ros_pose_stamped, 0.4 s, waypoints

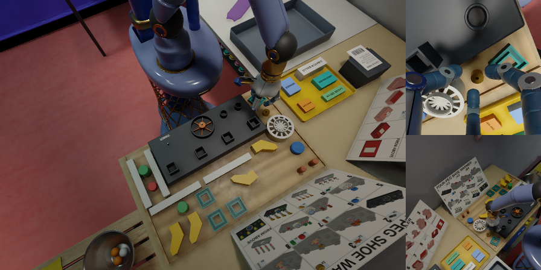R 405 170 96, 0 -2 -100, -46 89 -2, 33, tips 0 -24 146, 21 13 147, -21 12 147. Base. Camera 670 -166 726, -37 14 -92, 48 87 -6
pose: {position: {x: 0.4051, y: 0.1700, z: 0.0959}, orientation: {x: 0.235, y: -0.972, z: 0.010, w: 0.003}}
gripper: {position: 0.0331}
thumb: {thumb_x: 0.0000, thumb_y: -0.0244, thumb_z: 0.1464}
index: {index_x: 0.0214, index_y: 0.0127, index_z: 0.1467}
middle: {middle_x: -0.0213, middle_y: 0.0121, middle_z: 0.1469}
base: {forward: 0.0000, left: 0.0000, turn_left: 0.000}

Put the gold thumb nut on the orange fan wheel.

pose: {position: {x: 0.4194, y: 0.2093, z: 0.0595}, orientation: {x: 0.221, y: -0.975, z: -0.002, w: -0.001}}
gripper: {position: 0.0330}
thumb: {thumb_x: 0.0000, thumb_y: -0.0247, thumb_z: 0.1470}
index: {index_x: 0.0211, index_y: 0.0119, index_z: 0.1461}
middle: {middle_x: -0.0220, middle_y: 0.0125, middle_z: 0.1465}
base: {forward: 0.0001, left: 0.0000, turn_left: 0.000}
